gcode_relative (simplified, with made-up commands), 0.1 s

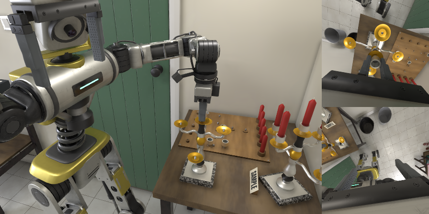R 286 -187 532, 0 0 -100, 0 -100 0, 110. L 394 185 255, 0 0 -100, -21 98 0, 26. Base. Camera 571 -433 648, -41 77 -50, 89 45 -3

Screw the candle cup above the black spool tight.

T2 G91 G1 X0.0 Y0.0 Z0.0 A-0.1 B-0.1 C-12.2 S19.8
